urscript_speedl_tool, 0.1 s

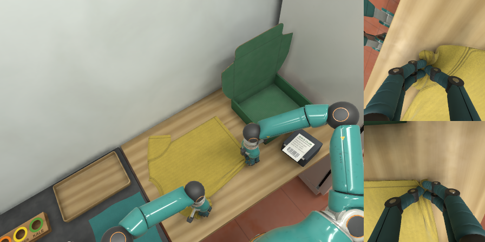R 129 1171 536, -1 100 -1, 52 0 -86, 0, tips 0 -9 145, 12 4 146, -12 3 146. L -94 1171 323, 0 100 0, -88 0 48, 0, tips 0 8 145, 12 -4 146, -12 -4 146. Base. Camera 1189, -12 83 54, 99 15 0

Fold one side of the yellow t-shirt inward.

speedl(in_tool([-0.002, -0.005, -0.022, 0.00, 0.00, 0.00]), a=5) # right
rq_move(255) # right
set_thumb([0.000, 0.000, 0.000]) # right
set_index([0.000, 0.000, 0.000]) # right
set_middle([0.000, 0.000, 0.000]) # right
speedl(in_tool([-0.011, 0.020, -0.054, 0.00, -0.04, 0.14]), a=5) # left
rq_move(255) # left
set_thumb([0.000, 0.000, 0.000]) # left
set_index([0.000, 0.000, 0.000]) # left
set_middle([0.000, 0.000, 0.000]) # left
set_base([0.000, 0.000, 0.00])
